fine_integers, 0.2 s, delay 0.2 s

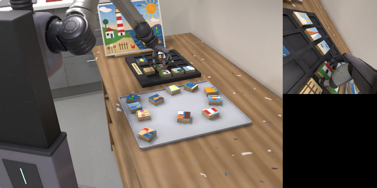R 476 -342 42, -13 3 -99, 52 -85 -10, 39, tips 13 12 104, 20 64 105, 5 64 105, -8 37 47. Base. Camera -721 -599 610, 83 25 -51, 26 -96 -5
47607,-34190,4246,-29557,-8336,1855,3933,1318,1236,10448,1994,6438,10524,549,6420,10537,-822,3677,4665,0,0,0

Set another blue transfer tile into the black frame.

47853,-34315,3609,-30019,-8462,844,2458,1410,2634,10247,1975,5747,10434,533,5817,10353,-820,3681,4657,2,0,0
